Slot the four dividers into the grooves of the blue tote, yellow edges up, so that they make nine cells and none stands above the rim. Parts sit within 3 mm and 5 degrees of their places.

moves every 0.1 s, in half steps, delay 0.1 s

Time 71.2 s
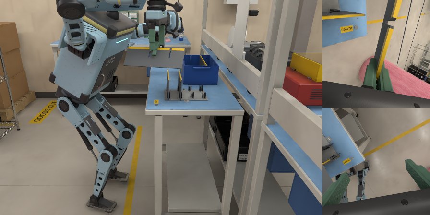C523 R495546499500600500472500404110e421506499 L491569563481570431480429433003e523544675

B500494494
hold
hold
hold
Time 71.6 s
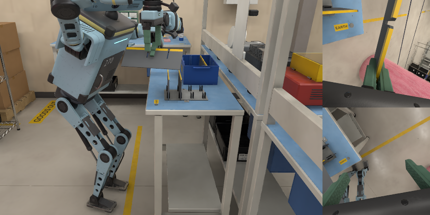C523 R493546496500600500471500404110e417506496 L490569559480570432479429433003e523544670

hold
L500500500
L508500509503494500500
L520500525506486498500
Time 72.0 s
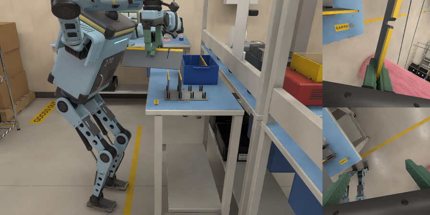C523 R493546496500600500471500404110e417506496 L490569560481570432480429433003e523544670

L536500548511472498500
L550502570517460498500
L563502588521450497500
L570502598524446500500
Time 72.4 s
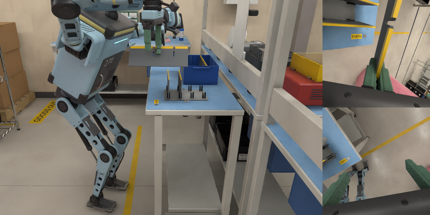C523 R493546496500600500471500404110e417506496 L499569572497577436496436423003e523539678

L574500603525442505500e486458563
L572502604525442507500e483460563
L569500604525442507500
L568500605525442510500
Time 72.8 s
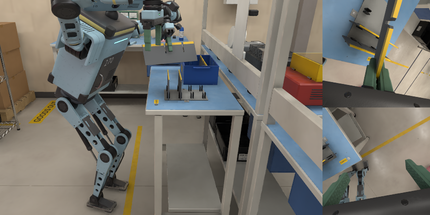C523 R493546496500600500471500404110e417506496 L514569593518587454532451419003e520531692

L566500607522442513500
L566500607520442514500
L565500605519442518500e484492546
L562500605517442520500e484496543
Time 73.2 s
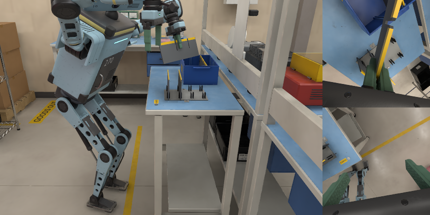C523 R493546496500600500471500404110e417506496 L528569616524595478568468434003e517529704

L562500605516442521500e486502542
L561498603513442524500e488506537
L560498599510444523500e488506535
L555502593507446523500e491510529
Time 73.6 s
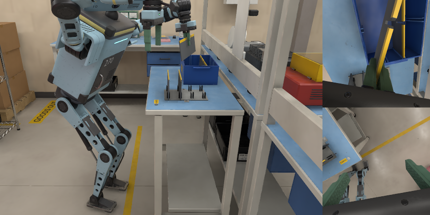C523 R493546496500600500471500404110e417506496 L540569636515599494591484462003e514529713

L546510580504454520500e493512525
L537518563503464516500
L523524536502478509500
L509524513
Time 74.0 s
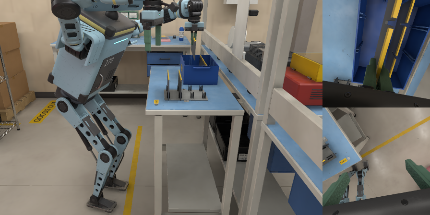C523 R493546496500600500471500404110e417506496 L551572654499600501600501498003e512531719

L501514502
hold
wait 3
L500500497
hold
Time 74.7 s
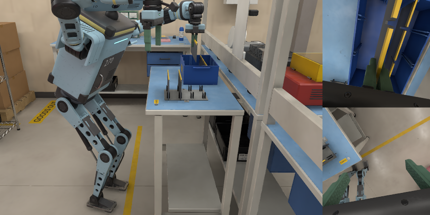C523 R493546496500600500471500404110e417506496 L551574655499600501600501499003e512533719

hold
hold
L500508500
L500516500503500500500
L501518502
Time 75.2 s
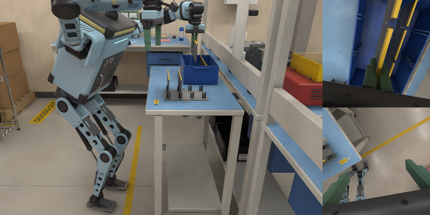C523 R493546496500600500471500404110e417506496 L551575654499600501600501499003e512533719

L502514499
L500512500
L499510498
L500506497
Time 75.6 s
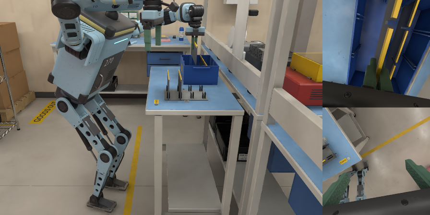C523 R493546496500600500471500404110e417506496 L551578654499600503600501499003e513535719

L500504494
L500504497497498500500
L500506500494500500500
L500510503494500500500
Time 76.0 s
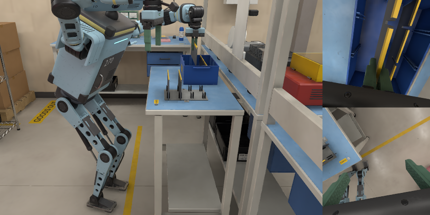C523 R493546496500600500471500404110e417506496 L551579654499600502600501499003e513535719

L500516503
L501526502
L501532502
L500542500
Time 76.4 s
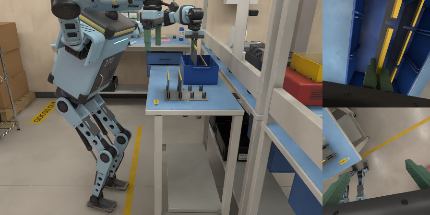C523 R493546496500600500471500404110e417506496 L551583654499600500600501499003e512537721

L500552500
L501558502
L501556502e500514506
L500552500
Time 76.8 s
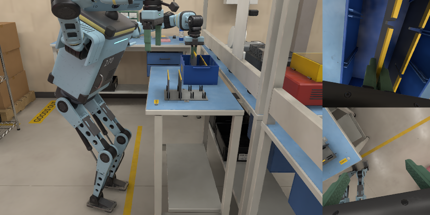C523 R493546496500600500471500404110e417506496 L551592654499600500600501499003e513542722

L502544499
L502536499
L500528500
L501522502
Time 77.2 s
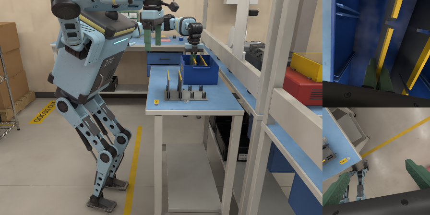C523 R493546496500600500471500404110e417506496 L551603654499600500600501499003e513545722

L501516502
hold
L502502499
L502502499
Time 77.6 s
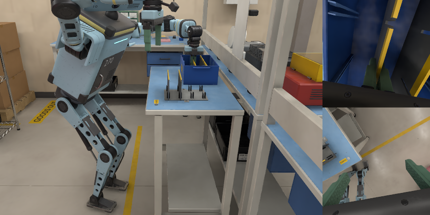C523 R493546496500600500471500404110e417506496 L551606655499600500600501499003e513546722

hold
L502502499500500500539
hold
hold
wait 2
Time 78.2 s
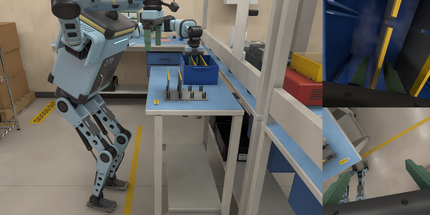C523 R493546496500600500471500404110e417506496 L551607654499600500600501499037e514546722

hold
L500498500
L500488500
L500472500
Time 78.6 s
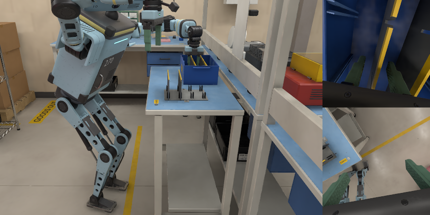C523 R493546496500600500471500404110e417506496 L551606654499600500600501499042e514546722

L498448501
L497428500
L496414493
L493414480e500456482
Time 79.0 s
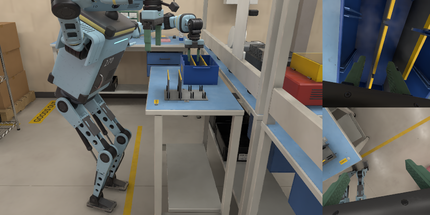C523 R493546496500600500471500404110e417506496 L551594654500600500600500499042e513543722

L485432449e510458460
L474456419
L467480401
L466492394
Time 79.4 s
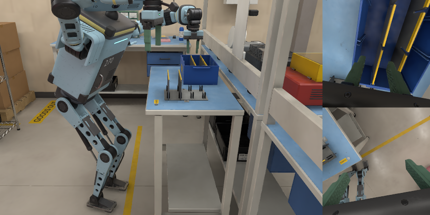C523 R493546496500600500471500404110e417506496 L547581641499600500600501499042e515535714

L465500393
L464500391
L465500393e511486406
L465500390e504484404
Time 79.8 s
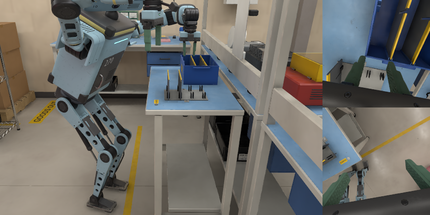C523 R493546496500600500471500404110e417506496 L539581618499600500600501499042e520532696

L466500391
L465500393
L465500393
L466502397500498500500
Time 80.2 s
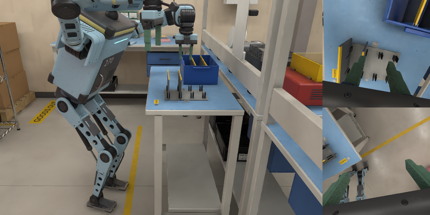C523 R493546496500600500471500404110e417506496 L532581595499600500600501499042e520530674

L468504403
L473506417
L484510448
L492512473
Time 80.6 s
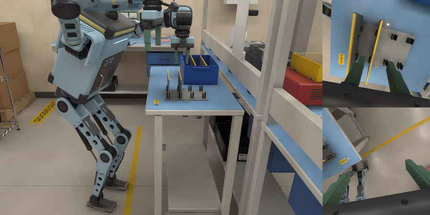C523 R493546496500600500471500404110e417506496 L526581577499600501600501500042e515531654

L498510491
hold
hold
hold
L500508500
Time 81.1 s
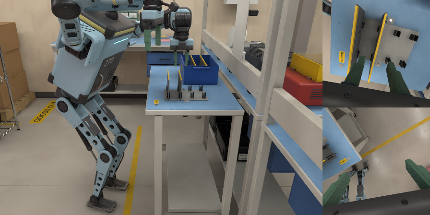C523 R493546496500600500471500404110e417506496 L525583574499600500600501500042e514532650

L500522500
L500538500
L500548500
L500554500
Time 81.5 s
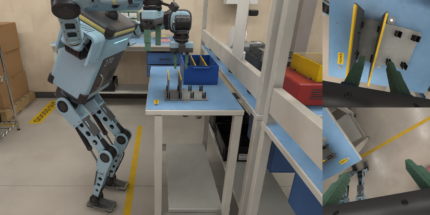C523 R493546496500600500471500404110e417506496 L525588574499600500600501500042e515534650

L500556500e506522500
L500556500e506520500
L499552498
L500540500
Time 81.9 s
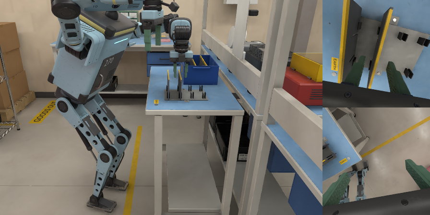C523 R493546496500600500471500404110e417506496 L525600574499600500600501500042e517540650

L500528500
L500514500
hold
hold
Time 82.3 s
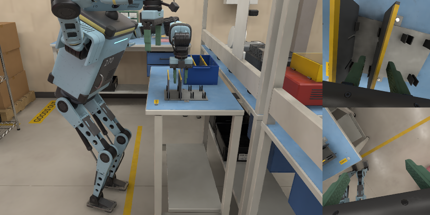C523 R493546496500600500471500404110e417506496 L525606574499600500600501500042e517543650

hold
L500500500500502500460
L500500500500502500460
L500500500500500500461
hold
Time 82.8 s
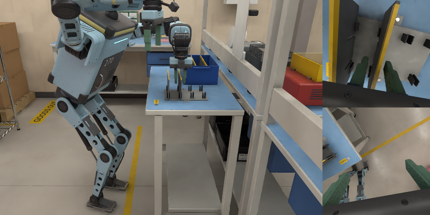C523 R493546496500600500471500404110e417506496 L525606574499600500600501499024e517543650

hold
hold
L500494500
L500482500
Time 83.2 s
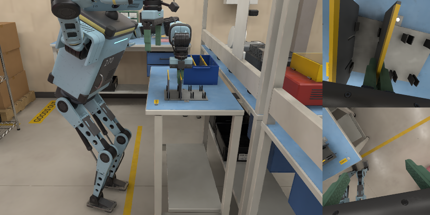C523 R493546496500600500471500404110e417506496 L525606574499600500600501499003e517543650

L500458500
L500434500
L500412500
L498402501
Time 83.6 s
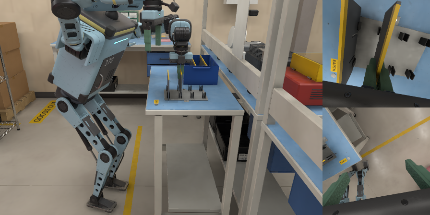C523 R493546496500600500471500404110e417506496 L525598573499600500600501500003e516539651

L501396504500498500500
L503398513500494500500
L515416535500480500500
L531446569500458500500
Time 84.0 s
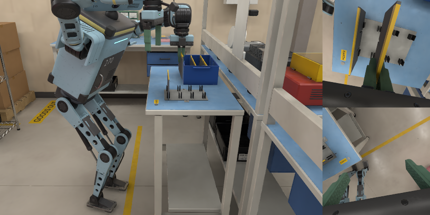C523 R493546496500600500471500404110e417506496 L525576575499600500600501502003e514529651

L542474594501444502500e517476589
L548492604501440502500
L548498604500438500500
L547500602500438500500
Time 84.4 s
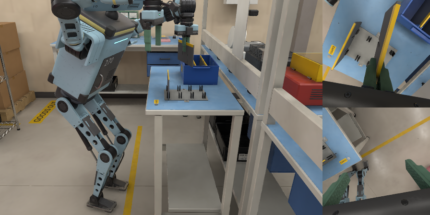C523 R493546496500600500471500404110e417506496 L533569593499600500593501538003e516523668

L547500602501438502500
L548500607501436502500
L548500604500436500500e493498583
L548500604500438500500e489498579
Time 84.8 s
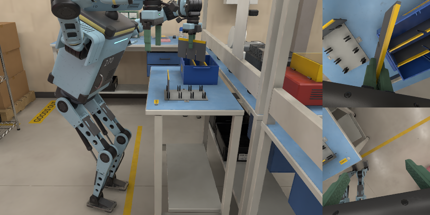C523 R493546496500600500471500404110e417506496 L543568615499600500565501576003e518523688

L547500602501438502500e487502573
L544502599501440502500e486504566
L541508589501446502500
L533516572502456499500
